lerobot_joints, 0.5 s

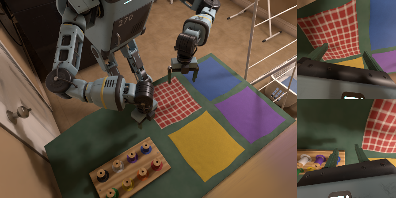R joints 79 51 -63 96 71 -93 38, 503 -319 880, 0 0 -100, -4 100 0, 51. L joints 98 7 -84 87 72 -89 35, 485 -42 923, 10 -6 -99, 68 73 3, 110. Torso joints 454. Base. Camera 807 -610 1645, -40 42 -81, 72 70 0
{"right_j1.pos": 78.9, "right_j2.pos": 51.2, "right_j3.pos": -63.4, "right_j4.pos": 96.3, "right_j5.pos": 70.9, "right_j6.pos": -92.8, "right_j7.pos": 37.9, "right_grip.pos": 46, "left_j1.pos": 97.7, "left_j2.pos": 7.3, "left_j3.pos": -84.2, "left_j4.pos": 86.6, "left_j5.pos": 71.9, "left_j6.pos": -88.8, "left_j7.pos": 35.2, "left_grip.pos": 100, "t1.pos": 454.5, "forward.pos": 0.0, "left.pos": 0.0, "turn_left.pos": 0.0}

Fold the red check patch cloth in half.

{"right_j1.pos": 78.9, "right_j2.pos": 51.2, "right_j3.pos": -63.4, "right_j4.pos": 96.3, "right_j5.pos": 70.9, "right_j6.pos": -92.8, "right_j7.pos": 37.9, "right_grip.pos": 46, "left_j1.pos": 87.0, "left_j2.pos": 2.3, "left_j3.pos": -71.1, "left_j4.pos": 81.6, "left_j5.pos": 57.5, "left_j6.pos": -96.5, "left_j7.pos": 1.2, "left_grip.pos": 100, "t1.pos": 454.7, "forward.pos": 0.1, "left.pos": 0.0, "turn_left.pos": 0.0}
